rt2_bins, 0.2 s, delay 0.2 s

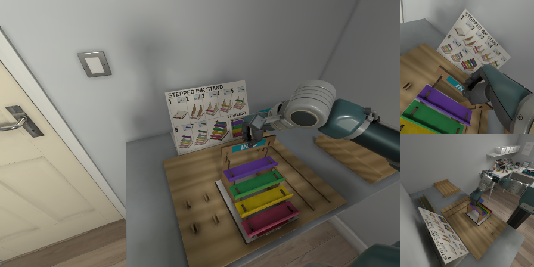R 410 -309 223, 3 -1 -100, 100 3 3, 0, tips 15 40 123, 19 56 126, 4 54 125, -9 41 57, -21 38 54. Base. Head -21 40. Camera 131 -35 561, 72 -27 -64, -36 -93 0

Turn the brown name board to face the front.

0 128 128 127 129 125 134 255 128 128 128 128 128 128 128 128 128 128 128 128 128 128 128 128 128 128 128 128
